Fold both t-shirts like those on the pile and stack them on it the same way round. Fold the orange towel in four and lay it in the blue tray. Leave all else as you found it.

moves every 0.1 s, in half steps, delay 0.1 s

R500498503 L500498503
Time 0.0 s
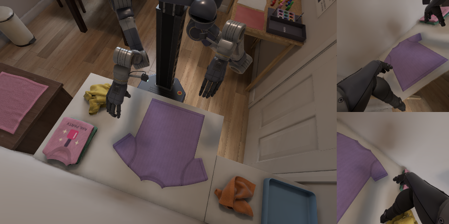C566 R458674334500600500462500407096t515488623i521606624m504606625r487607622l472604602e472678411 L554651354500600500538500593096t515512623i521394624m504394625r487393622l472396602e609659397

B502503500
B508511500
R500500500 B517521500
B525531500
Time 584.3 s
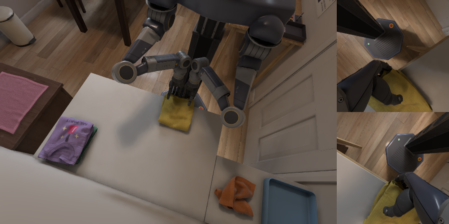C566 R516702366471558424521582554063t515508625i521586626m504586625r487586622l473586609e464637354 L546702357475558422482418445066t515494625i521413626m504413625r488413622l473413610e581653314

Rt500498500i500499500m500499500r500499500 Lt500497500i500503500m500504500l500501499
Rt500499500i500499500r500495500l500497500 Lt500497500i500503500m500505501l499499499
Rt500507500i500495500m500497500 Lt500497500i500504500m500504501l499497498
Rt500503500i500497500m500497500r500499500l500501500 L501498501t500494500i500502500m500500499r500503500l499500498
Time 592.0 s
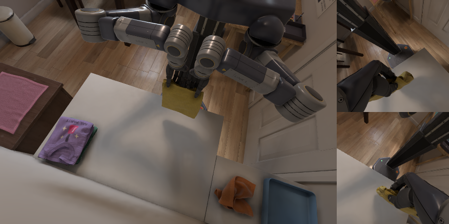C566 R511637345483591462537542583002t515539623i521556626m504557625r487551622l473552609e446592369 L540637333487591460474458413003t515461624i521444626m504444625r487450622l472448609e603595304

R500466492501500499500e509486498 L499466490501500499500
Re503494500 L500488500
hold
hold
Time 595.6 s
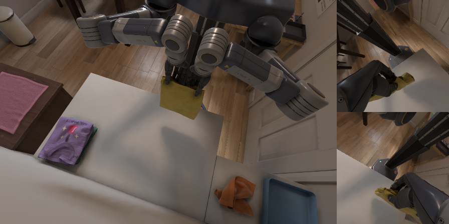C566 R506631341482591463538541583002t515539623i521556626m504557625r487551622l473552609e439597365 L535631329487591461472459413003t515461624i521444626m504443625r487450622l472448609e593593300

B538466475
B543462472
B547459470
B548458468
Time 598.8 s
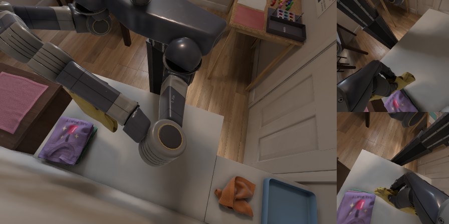C566 R419633329480592468553538576002t515540623i521556626m504557625r487551622l473552609e368594376 L444633314482592466462462416003t515461624i521444626m503443625r487450622l472448609e501594271

R459508497502488496500e493488528 L467510514506484503500t501487496i500510497m501504499
R460510498502488496500e493496522 L467512514506484503500t501492498i500507498m501502499
R460512498502490496500e492508518 L465514515504484502500t500494498
R460512501502488496500e492508518 L465514515504484502500t500493498m500503499r500501500l500501500
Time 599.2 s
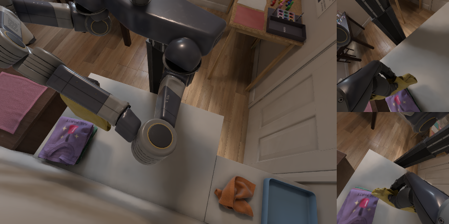C566 R410635328486594467547535581002t515540623i521556626m504557625r487551622l473552609e366594382 L437636317485594469474466410003t515462624i522444626m504443625r487450622l473448609e496595273

R462514505502488496500e494506517 L467514517506484503500
R463514510503488497500e492510518 L468514516506486503500
R463514512503488497500e491516519 L468514516504488502500
R463514512504492496500e493506522 L468512516506492500500
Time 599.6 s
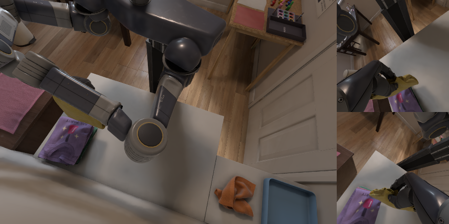C566 R401639329492594468541532586002t515540623i521557626m504557625r487551622l473552609e364596386 L429639320487595470485469406003t515462624i521444626m504443626r487450622l473449609e491597274

R464514514504496496500e495502521 L468512516506498500500t501492498
R467514517506498497500e495506518 L470514514506500500500
R465514518507500499500 L470514514506500500500t501491497i499507497
R467514517506500497500 L471516516507500499500t501490497i499508498m500504499
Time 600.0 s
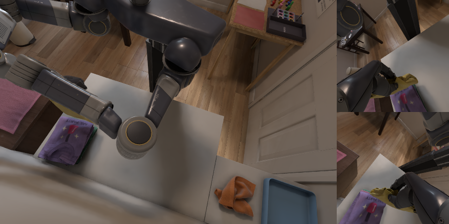C566 R393642332496596472539527588002t515540623i521557626m504557625r487551622l473552609e362597391 L421643323488596474487473405003t515462624i521444626m504443626r487450622l473449609e485600276

R468518516506500497500e495508515 L472518517507500499500
R474524516509500498500e498498513 L477524516508500500500i499508497m500504498
R479528516509500498500e498500510 L484528515507500502500t501488496i499509497m500504498r500502500l500501500
R491530517e497510511 L494532514506500500500
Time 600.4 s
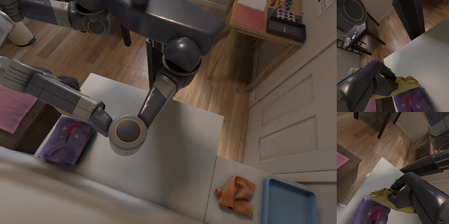C566 R386647336498597477539522589002t515540623i521557626m504557625r487551622l473552609e361598394 L415648327489597480487479403003t515462625i521445626m504444626r487451622l473449609e480605278

R499534517503500500500e498502513 L502532514
R502538511e501492507 L504536510t501487496m501504498
R503536506e500500500 L504534504i500510497
R504522502501500499500e499508496 L504522502
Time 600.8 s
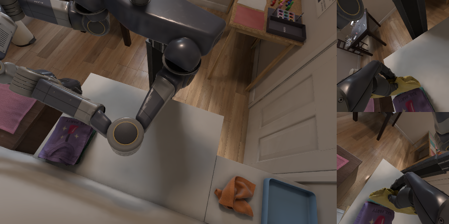C566 R385655339499598479540520590002t515540623i521557626m504557625r487551622l473552609e361598396 L414655329489598482487480403003t515462625i521445627m504444626r487452622l473450609e479609278

Re500502494 Lt501486495i499510496m500505498
R503500500 Li499510496
Lt501485495
hold
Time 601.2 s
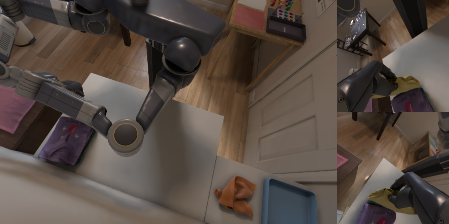C566 R385657339499598480540519590002t515540623i521557626m504557625r487551622l473552609e361599396 L414657329489598482487480403003t515462625i521445626m504444626r487452622l473450609e479609278

Lt502485495i499511496
Lt502484495
L504498499
Lt501484494m500506498
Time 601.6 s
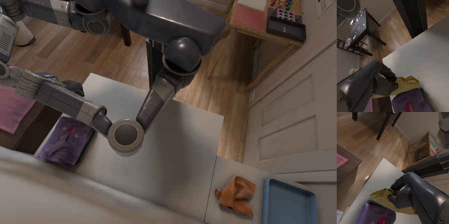C566 R385657339499598480540519590002t515540623i521557626m504557625r487551622l473552609e361599396 L414657329489598482487480403002t515462625i522445627m504444626r487452622l473450609e480609278

Lt501483494i498512496l500501500
hold
Lm501506497
Lt502482493i499513495r501501499
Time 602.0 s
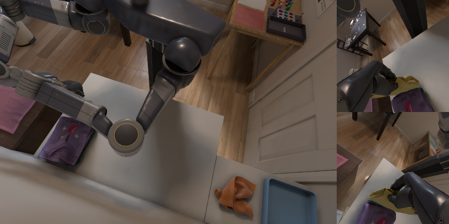C566 R385657339499598480540519590002t515540623i521557626m504557625r487551622l473552609e361599396 L414657329489598482487480403002t515462625i521445627m503444626r487452622l473450609e480609278

Lt502481493
Lm500506497
Lt502480493
Lm500507497
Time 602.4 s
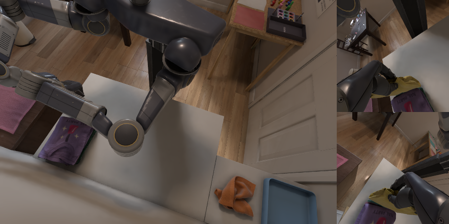C566 R385657339499598480540519590002t515540623i521557626m504557625r487551622l473552609e361599396 L414657329489598482487480403002t515462625i521445627m504445626r488452622l473451609e480609278

hold
Li499514495
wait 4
R503496500499500501500 L504496502
R503482503493500504500e497508514 L503484506493500501500
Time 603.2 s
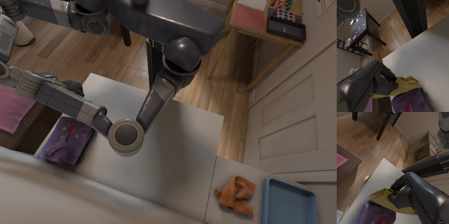C566 R385657339499598480540519590002t515540623i521557626m504557625r487551622l473552609e361598396 L414657329489598482487480403002t515462625i521445627m503445626r488452622l473451609e480609278

R504470507485500508500e495514527 L504472510486500502500
R504476510480500510500e496512534 L504474510477502505500
R503486506478502512500e497512532 L504486507474502507500
R503496497477502513500e497514530 L503496500474500507500
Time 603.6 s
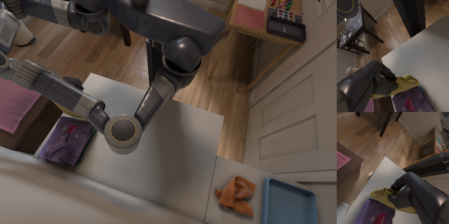C566 R385653339493595468538532587002t515540623i521557626m504557625r487551622l473552609e360601403 L414652330487594469487468406002t515462625i521445627m503445626r488452622l473451609e477602280

R502502493478502515500 L502502493477500507500
R503502494487500509500 L500502494486502505500
hold
R503498500
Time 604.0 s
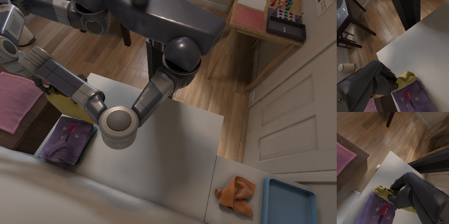C566 R384653338486589456536546581002t515539623i521556626m504557625r487551622l473552609e360602406 L414653329483589457487455412002t515462625i521445627m503445626r488452622l473451609e476599282

hold
hold
hold
hold
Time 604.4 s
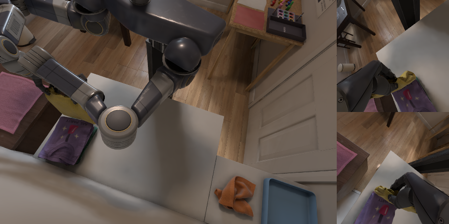C566 R384653338486589456536545582002t515539623i521556626m504557625r487551622l473552609e360602406 L414653329483589457487455412002t515462625i521445627m503445626r488452622l473451609e476599282

hold
hold
hold
hold
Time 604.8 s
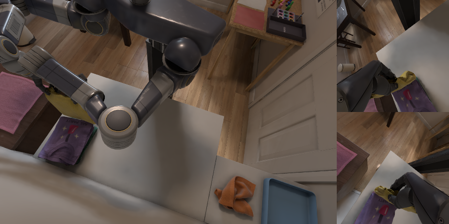C566 R384653338486589457536545582002t515539623i521556626m504557625r487551622l473552609e360602406 L414653329483589457487455412002t515462625i521445627m503445626r488452622l473451609e476599282

R500490492497502503500 L503490494494500503500
R497482481493502507500e499504487 L502482490488500505500
R496488474491502508500e501494486 L499490484488502505500
R497502473491502508500e501492489 L498506480490502507500
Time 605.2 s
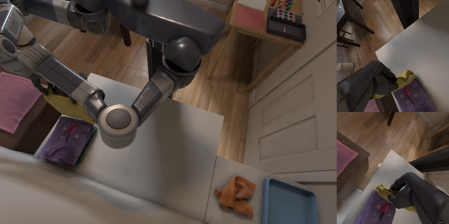C566 R384651335484587454535549580002t515539623i521556626m504557625r487551622l473552609e360601405 L414650327481586453488450414002t515462625i521445627m503445626r488452622l473451609e476596282

R498514477491502508500e500498492 L497518479490502507500
R499522482490504509500r500499499 L497520479488504505500e504496499
R497518479490504509500 L495516477487504506500
R494512473490502509500 L496510474487502506500
